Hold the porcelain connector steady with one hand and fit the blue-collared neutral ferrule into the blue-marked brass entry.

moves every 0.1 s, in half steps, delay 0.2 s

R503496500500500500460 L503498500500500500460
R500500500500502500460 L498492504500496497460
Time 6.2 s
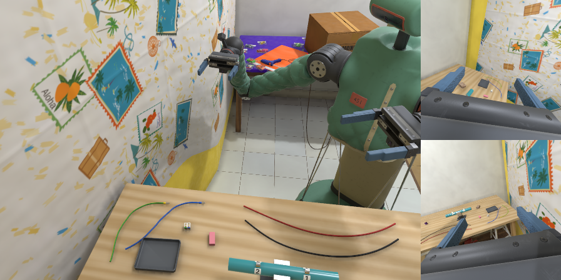C540 R498637504462509408408499538110e545727631 L571607374401507491491498600110e714673324

R498506497502504499460 L490484510500492493460
R491512491505504497463 L468482520502484486461
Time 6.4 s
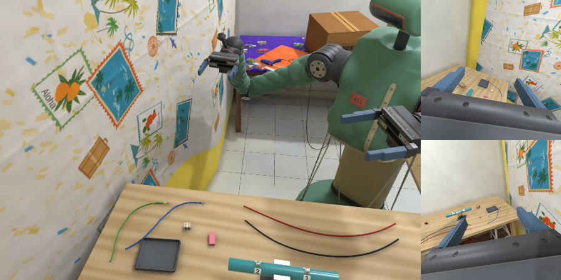C540 R498637504462510408408499538098e545727631 L571607374401507491491498600105e714673324

R485518489507506495500 L443484530502476479500
R481524487505506497500 L424500539504472475500
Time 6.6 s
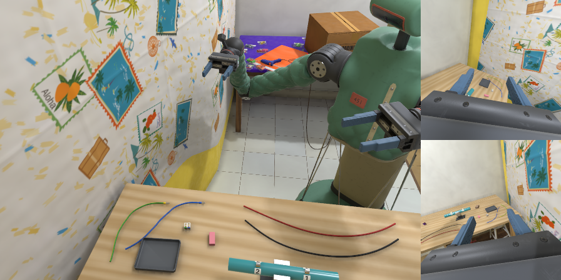C540 R497638503460511409408500540070e545727631 L569606375401511487487498599070e710671323

R481526487505508497500 L415516543505470477500
R484524487506508498500 L412534542505470479500
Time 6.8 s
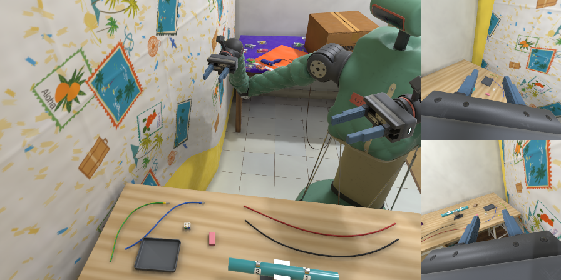C540 R495640502459513410409500542050e544725632 L562605379404518479478499598055e696667322

R485522486508508497500 L413544540505472482500
R487522485507506495500 L415554536504472485500e362496534
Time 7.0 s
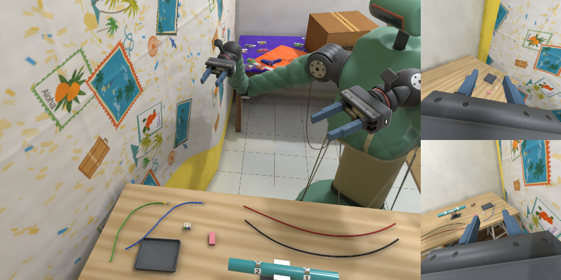C540 R493643500456515411410501544050e544725632 L553607383409527469468499595055e679661322

R485522486505506497500 L417560532505474487500
R484522484505508497500 L417566532506474488500
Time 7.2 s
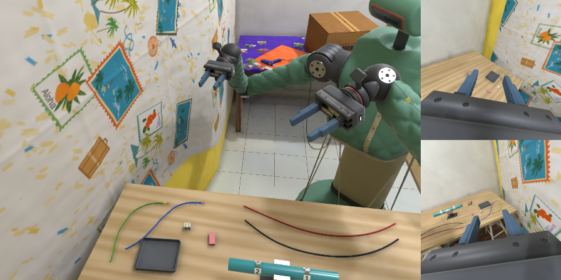C540 R491646499454518413412501547050e543724632 L544613387414533461459500591055e664658325

R484522484505508497500 L419566531506476491500
R485522486505506497500e488482501 L419570531506476491500
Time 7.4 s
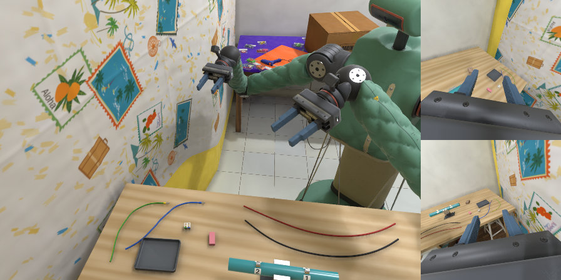C540 R489649497453520414413501549050e542723632 L535619390419537454451500587055e651658329

R485524486505506497500 L422574528506476491500
R484522487506508498500 L424574527504476492500
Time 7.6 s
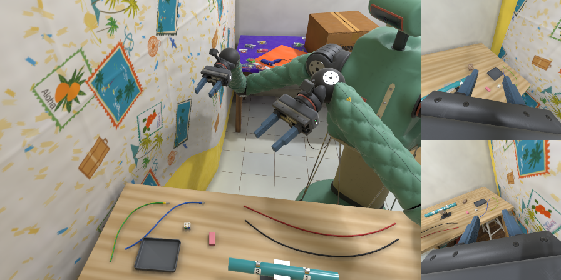C540 R487651496451523416414501551050e540722632 L526627394425541448443500582055e640659334

R484522484508508497500 L424578524504476492500
R482522485507508495500 L426578523505474494500
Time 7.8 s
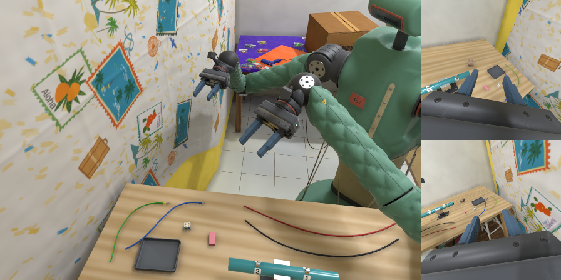C540 R485653495449524417415502552050e540721632 L519632396430544444438500578055e631660339

R485522486505506497500 L427578522507474495500
R485522486505506497500 L429582521507474495500
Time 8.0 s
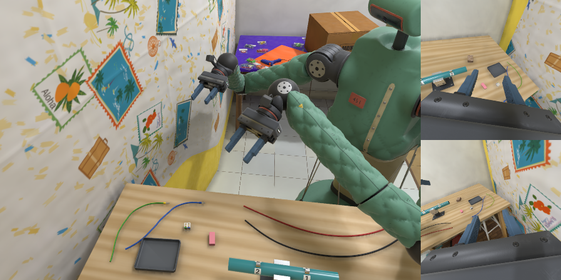C540 R482657493447528420417501556050e538719632 L509643399438547437430501571055e622662344

R485522486505508497500 L431582520507474495500e430542567
R484524484505508497500 L432586519507472495500e428548575
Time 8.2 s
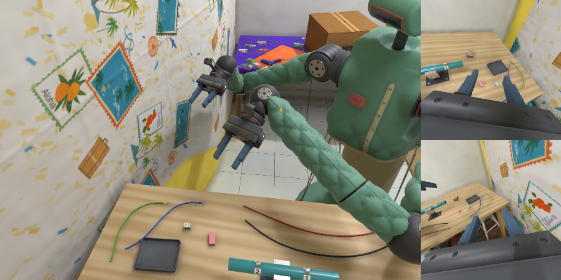C540 R480659491446529421418501557050e537719631 L501651401445550433423501564055e614665350

R482524485506508498500 L436584516507472495500e434540573
R482522485506508498500 L438586512508470497500e438540575
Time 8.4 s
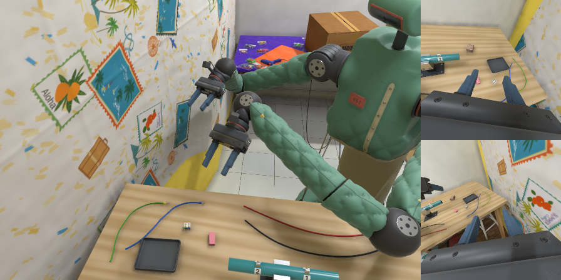C540 R479662490444532424420502560050e535718630 L493660403453553429417501556055e607669357

R485520486505508497500 L441584507506466498500e442516570
R485522486505506497500 L449584504507466500500e447480557
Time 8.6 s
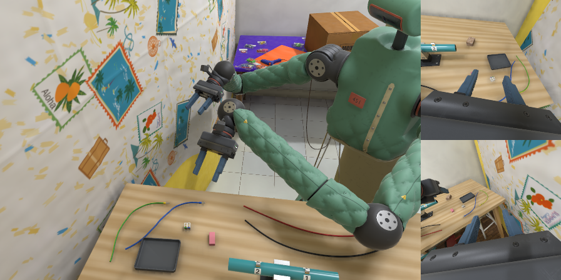C540 R476665488442534426422501562050e534717629 L486670405462555426412502547055e601673364

R484522484507506495500 L456582500507464500500e448460554
R482522485505508497500 L468576493507462500500e454454550
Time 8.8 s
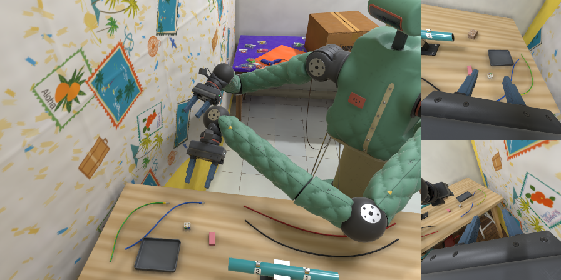C540 R474668487440536428423501564050e532717628 L480679406471557423407502536055e595675371

R485522486505508497500 L478570489510462500500e455458551
R489520488506506498500 L487552485508466501500e464468545
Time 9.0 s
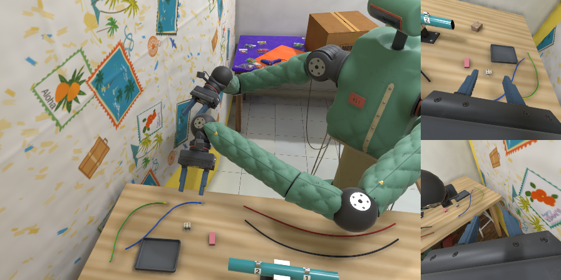C540 R472670485439538430425501566050e531716627 L476688406482559421403501523055e590671376

R491512491506506498500 L498534487506474501500e474476533
R497506495e491500491 L504516492503486500500e483486522
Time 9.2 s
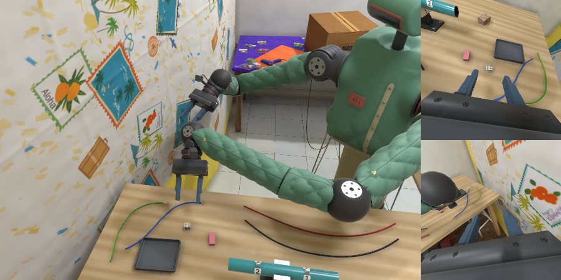C540 R470673484438540433427501568050e529716625 L473695404493561421400501510055e586666380

R500502497e498502497 L504504495503494500500e490498514
Re502500499
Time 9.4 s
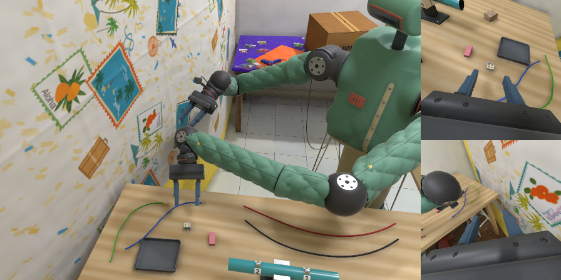C540 R469675483437542435428500569050e528716624 L473699403499562422400500501055e584663383

hold
hold
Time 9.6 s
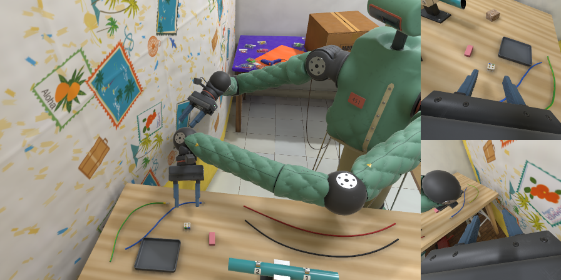C540 R469675483437542435428500570050e527715624 L473699403500563422400500500055e584662383

hold
hold
R504492499 L506494501
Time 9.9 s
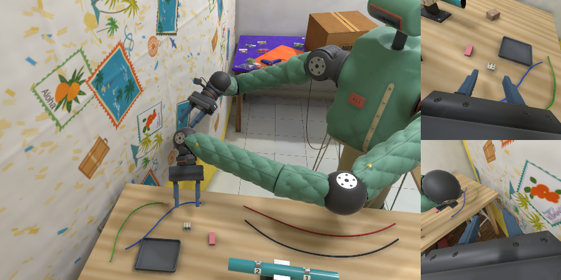C540 R469675483437542435428500570050e527716624 L473699403500563422400500500055e584662383

hold
L506494501
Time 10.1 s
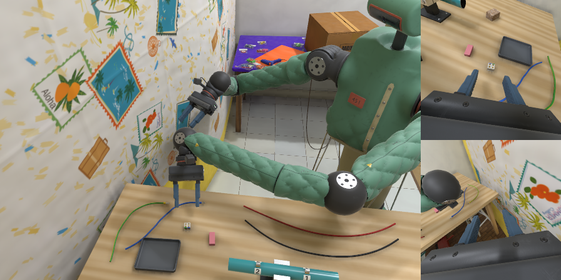C540 R469675483437542435428500570050e527716624 L473699403500563422400500500055e584662383

hold
hold
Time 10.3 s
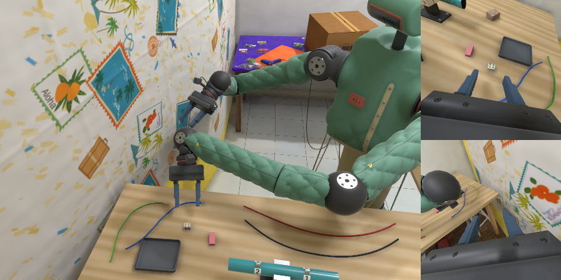C540 R469675483437542435428500570050e527715623 L473699403500563422400500500055e584662383

L501508484500500500481e496490505
L501522467e499478498
L501532453e498468497
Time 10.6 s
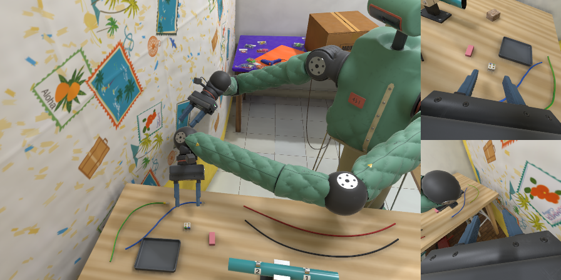C540 R469675483437542435428500570050e527715623 L473698403500563422400500500055e584662383

R504496499 L502534454501498502500e499482498
L502526462
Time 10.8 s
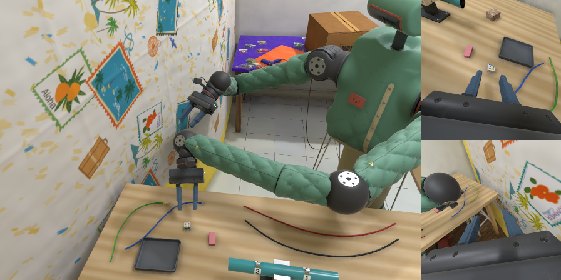C540 R469675483437542435428500570050e527715623 L473701400500563422400500500036e585659382

L503518473
L502508486
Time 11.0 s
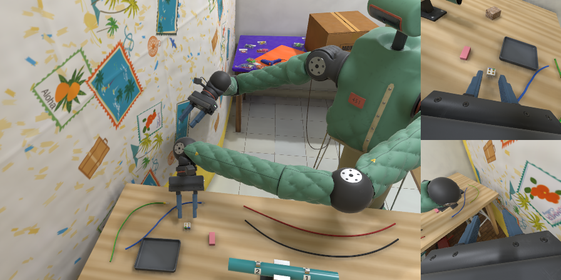C540 R469675483437542435428500570050e527715623 L473705395501563422400500499036e585656380

hold
hold
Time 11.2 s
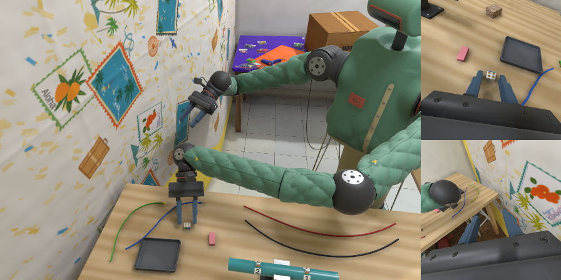C540 R469675483437542435428500570050e527715623 L473707392501563422400500499036e586657379

R503496500
L503496500500500500464
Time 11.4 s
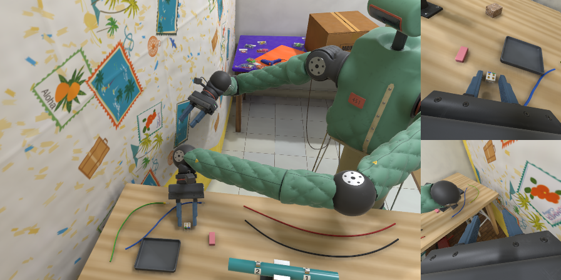C540 R469675483437542435428500570050e527715623 L473708391501563422400500499036e586657379

hold
hold
hold
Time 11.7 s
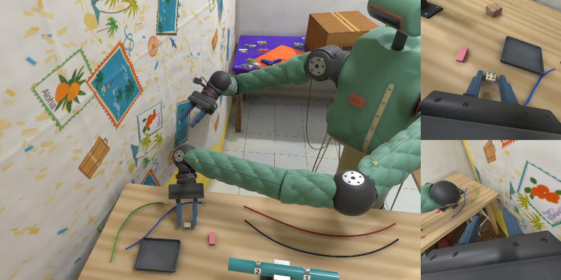C540 R469675483437542435428500570050e527715623 L473708391501563422400500499036e586657379

hold
hold
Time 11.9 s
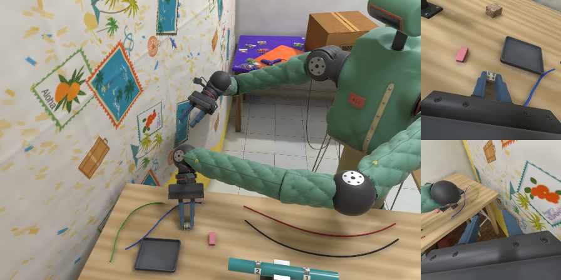C540 R469674483437542435428500570050e527715623 L473708391501563422400500499019e586657379

R500502490498500494486 L507492500500512500500
R495508476497502485500 L513488501500524500500
R493516456497502475500 L522484499500534500500
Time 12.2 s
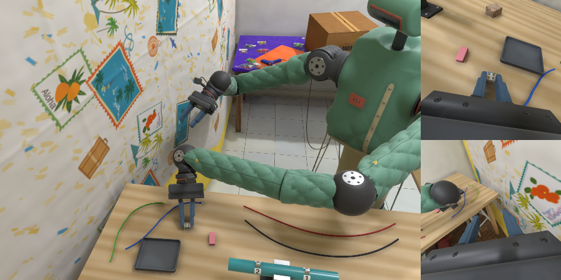C540 R469674483437542435428500570050e527715623 L473708391501563422400500499019e586657379

R490520441499502467500 L525482504500538500500
R489524436499504464500 L527482508501540502500
